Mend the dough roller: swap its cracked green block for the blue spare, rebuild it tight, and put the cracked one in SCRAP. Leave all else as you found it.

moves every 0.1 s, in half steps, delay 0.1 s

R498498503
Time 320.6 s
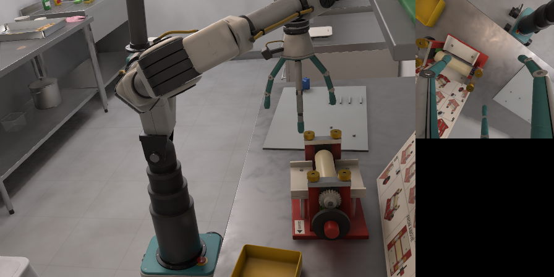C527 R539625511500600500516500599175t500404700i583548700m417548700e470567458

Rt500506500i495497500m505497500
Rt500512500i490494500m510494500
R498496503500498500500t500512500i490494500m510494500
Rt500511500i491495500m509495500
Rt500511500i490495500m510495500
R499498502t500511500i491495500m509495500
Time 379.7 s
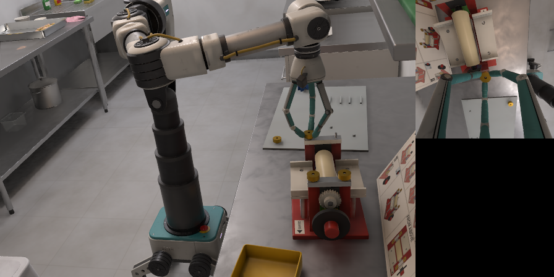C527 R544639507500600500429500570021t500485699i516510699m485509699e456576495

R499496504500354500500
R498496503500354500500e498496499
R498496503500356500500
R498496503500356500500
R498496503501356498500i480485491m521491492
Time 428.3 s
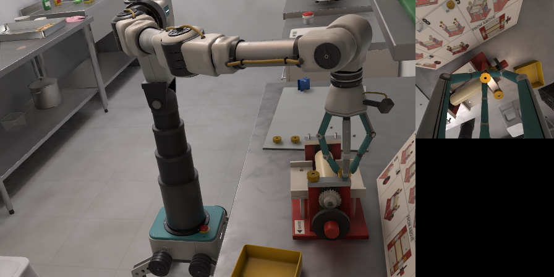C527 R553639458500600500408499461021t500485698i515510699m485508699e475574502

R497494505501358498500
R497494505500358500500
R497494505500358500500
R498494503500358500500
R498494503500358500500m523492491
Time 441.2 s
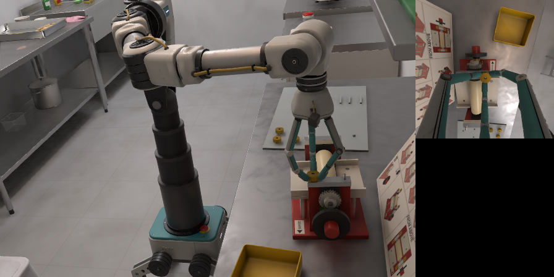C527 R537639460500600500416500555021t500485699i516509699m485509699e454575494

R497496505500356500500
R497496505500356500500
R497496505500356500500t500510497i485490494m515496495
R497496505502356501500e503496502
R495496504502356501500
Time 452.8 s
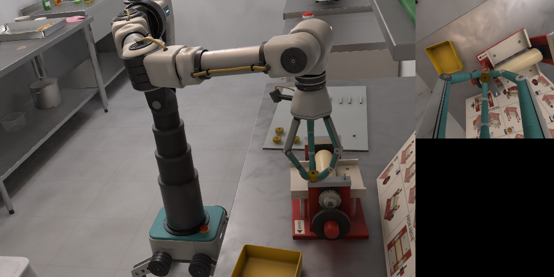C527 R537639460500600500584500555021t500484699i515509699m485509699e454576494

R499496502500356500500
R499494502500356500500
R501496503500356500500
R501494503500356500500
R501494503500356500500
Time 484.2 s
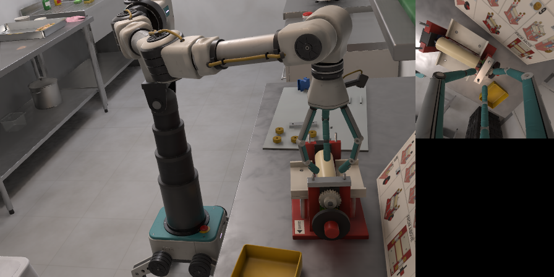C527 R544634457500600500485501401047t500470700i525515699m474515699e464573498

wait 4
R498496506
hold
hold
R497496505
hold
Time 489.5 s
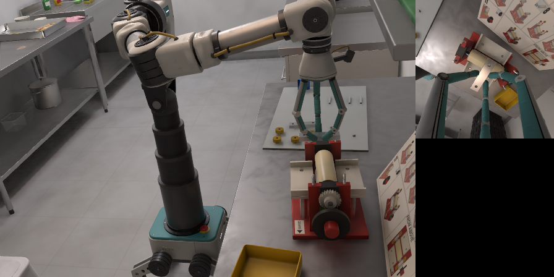C527 R545629488500600499485499401020t500478699i510509698m489509698e458575495

R501516640e504498501
R501518640
R501522640i498494499m502494499
R502524638
R502526638
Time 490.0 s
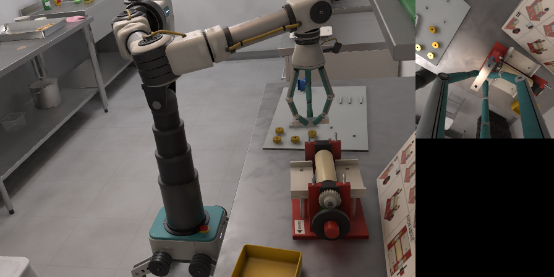C527 R546633514500600499485499401020t500478699i510509698m489509698e459575496

R502528638
R502530638
R500532637i499493499e549506521
R501534635
R501536635
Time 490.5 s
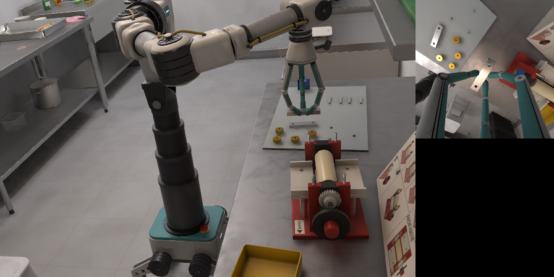C527 R546640543500600500485500401020t500478699i511508699m489509698e469577499

R501540635
R501542635
R501542633
R501544633
R502548631
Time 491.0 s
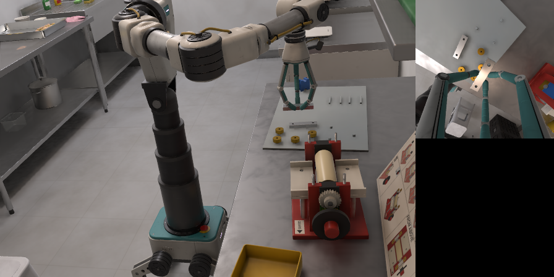C527 R547649571500600500485500401020t500478699i511508699m489508698e483580507

R500550630m500494499e573524560
R500556630
R501558625
R501566618i496496498m504496498
R500572608
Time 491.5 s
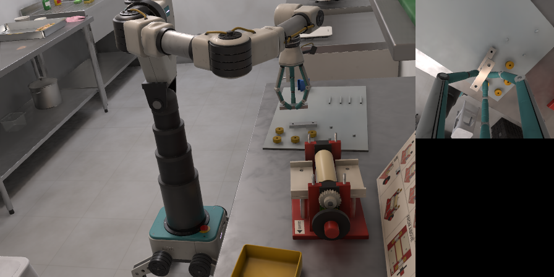C527 R548660597500600500485500401021t500478700i511508699m489508698e500585521

R500574587
R499568559
R499554531
R497540512
R497522505i498494499m502495499
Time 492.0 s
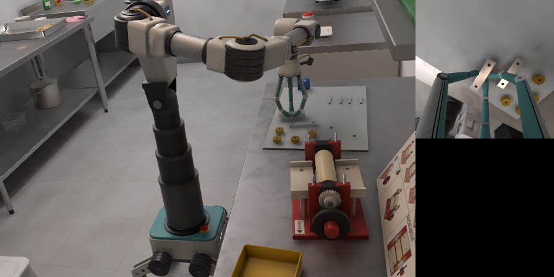C527 R548675611500600500485500401020t500478699i510509698m490509698e508594533

R498510503
Rt500504499i499497499m501498499
Rt500501500i499500500m501500500
Rt500499500i501501500m499500500
Rt500498500i502501500m498500500
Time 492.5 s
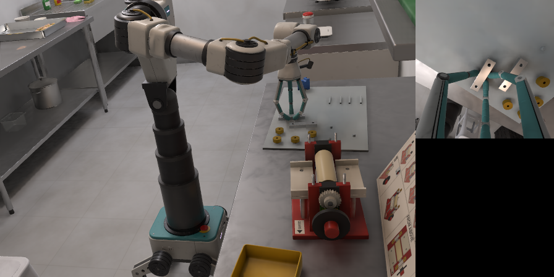C527 R548677612500600500485500401021t500477700i510510699m490510698e508595533

Rt500498500m497501500
Rt500497500i503501500m497501500
Rt500492500i511505501m489505501
Rt500494500i512505501m489505501
R499498502t500498500i510503501m491503501
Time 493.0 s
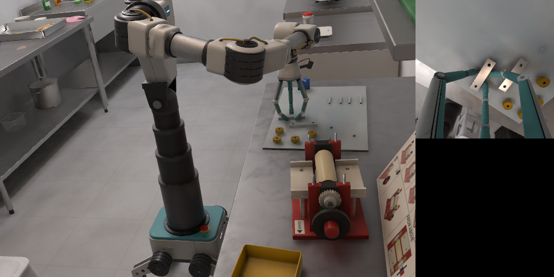C527 R548677612500600500485500401037t500470700i518513699m481513699e508595533

hold
Rm498500500
Ri501500500
R499500502
R500500500m499500500
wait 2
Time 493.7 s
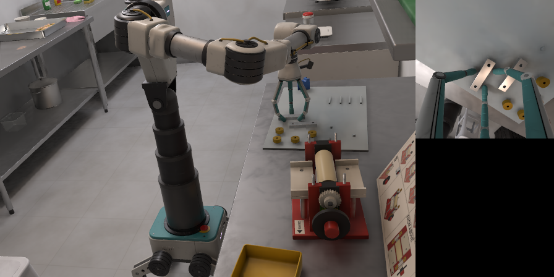C527 R548677611500600500485500401047t500470700i525515700m474515699e508595533

hold
R497480501i501500500
R498462496
R499442476
R499432451
R501426419
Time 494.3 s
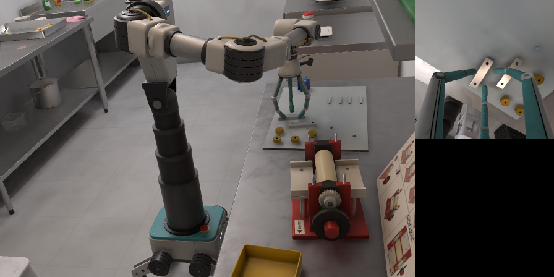C527 R548673610500600500485500401047t500470700i526515700m474515699e507593532

R501428397
R503428384
R502434379
R503436377e429462433
R503440377
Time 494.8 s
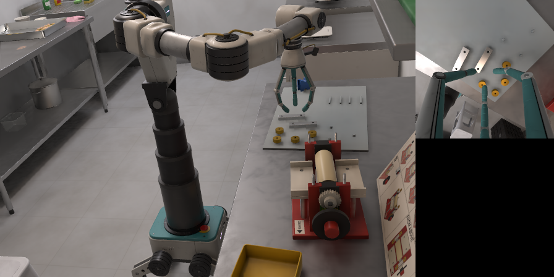C527 R549657586500600501485501401047t500470700i526515700m474515699e493584515

R504442375
R502444374
R503446372
R502448371
R502450371
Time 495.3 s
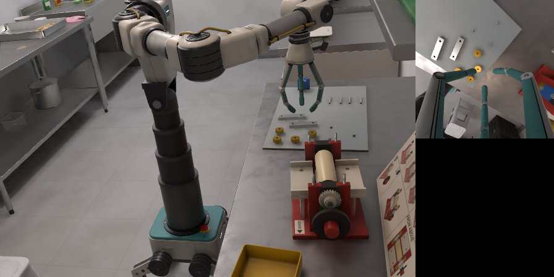C527 R550647562500600501485501401047t500470700i526515700m474515699e481579506

R503452370
R503454370
R504458368
R504460368
R504464368
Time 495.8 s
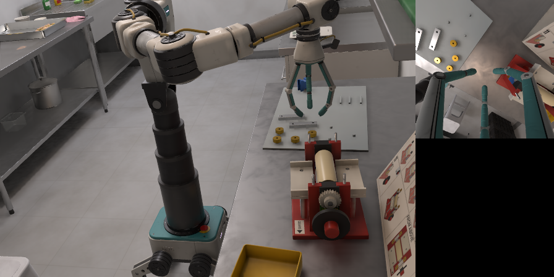C527 R551636531500600501485501401047t500470700i526515700m474515699e468576499

R501474373e472484488
R500484385e481486492
R499498411e484494494
R501510441e492506497
R500510471
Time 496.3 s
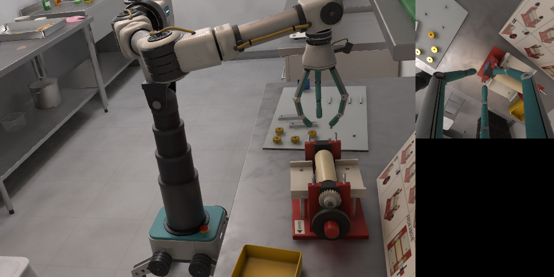C527 R551633507500600501485501401047t500470700i526515700m474515699e464574497

R499506490
hold
hold
hold
hold
hold
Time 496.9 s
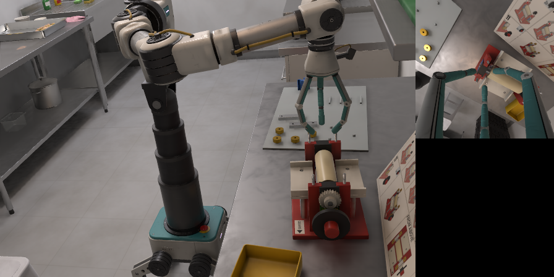C527 R552635504500600500485500401047t500470700i526515700m474515699e463575497

R499496504
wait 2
R497512505
R497528505
R497544505
R498550503
R498546503
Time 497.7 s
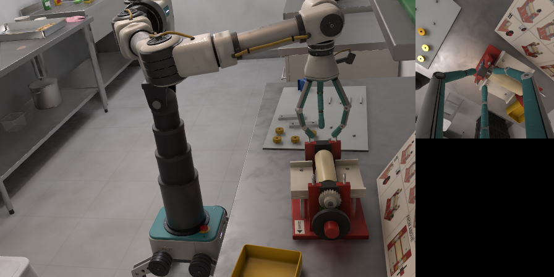C527 R552638504500600500485500401047t500470700i526515700m474515699e463576497

R498536503
R498520503
hold
hold
Rt500503500i497499500m502499500
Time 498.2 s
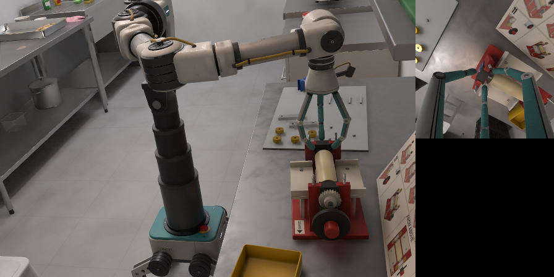C527 R552646504500600500485500401047t500470700i526515700m474515699e463579497

Rt500506500i495498500m504498500
Ri495498500
Rt500506500i495497500m504498500
Rt500506500i496497500m504498500
Rt500506500i496497500m504498500
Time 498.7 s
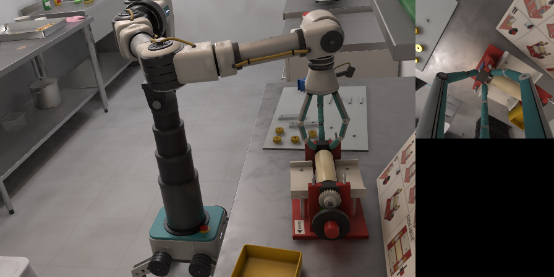C527 R552646504500600500485500401036t500477700i521512700m478512699e463579497

Rt500502500i499499500m500499500
Rt500505498i494496498m504496499
Rt500508497i491493496m508494497
hold
Rt500509498i494494498
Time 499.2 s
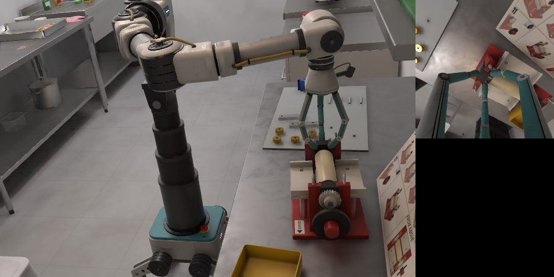C527 R552646504500600500485500401027t500479700i515511699m483511699e463579497

Ri496494499m503495499
hold
hold
Ri497492498m502494499
R499486502
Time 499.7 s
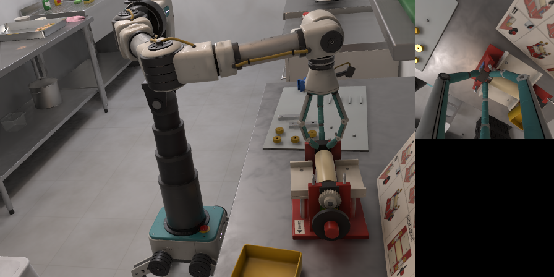C527 R552646504500600500485500401026t500479700i515511699m484511699e463579497

R499468502
R499446504
R498428506
R503418514
R511414527
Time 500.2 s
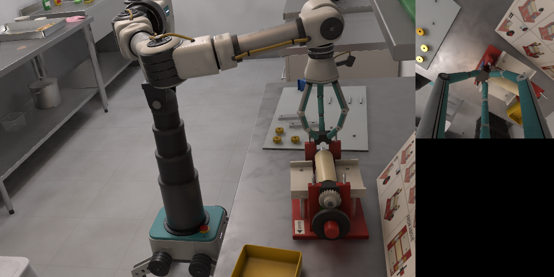C527 R552637505500600500485500401026t500479700i515510699m484510699e463577497

R524434550i498492499m501494499
R540466577
R548504597499500502500
R553536608e565508532
R553560608
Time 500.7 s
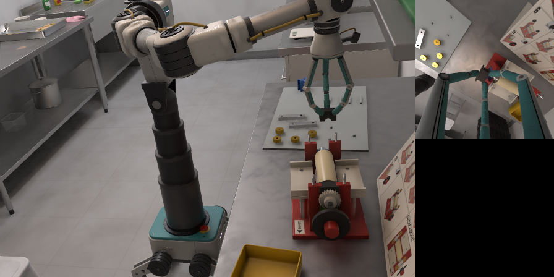C527 R560630520500600500485500401027t500479700i516510699m484510699e474573502

R551574604
R549584600
R547588596
R546592593
R544596589
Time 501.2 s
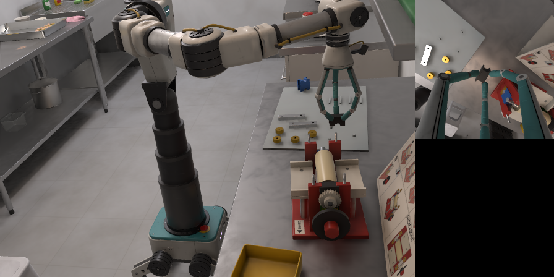C527 R570646538499600500485500401027t500479700i516510699m484510699e485578508

R542596585
R537594578
R530584563
R519570544
R511552524
